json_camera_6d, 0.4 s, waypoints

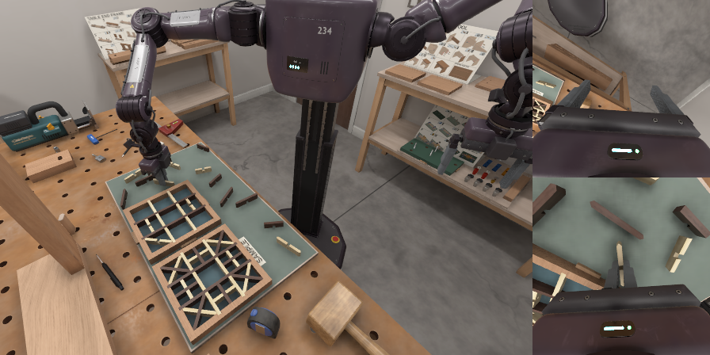R -368 12 982, 2 73 68, 23 -67 71, 7. L 450 -6 597, 2 73 68, 92 25 -29, 110. Base. Camera 702, -2 -73 -68
{"right": {"position": [-0.368, 0.012, 0.982], "rotation": [-0.973, -0.141, 0.182, 0.230, -0.668, 0.707], "gripper": 0.007}, "left": {"position": [0.450, -0.006, 0.597], "rotation": [0.382, -0.637, 0.670, 0.924, 0.247, -0.292], "gripper": 0.110}, "base": [0.000, 0.000, 0.000]}

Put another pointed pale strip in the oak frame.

{"right": {"position": [-0.367, -0.007, 0.962], "rotation": [-0.973, -0.142, 0.182, 0.230, -0.667, 0.709], "gripper": 0.000}, "left": {"position": [0.450, -0.006, 0.597], "rotation": [0.382, -0.637, 0.670, 0.924, 0.248, -0.291], "gripper": 0.110}, "base": [0.000, 0.000, 0.000]}
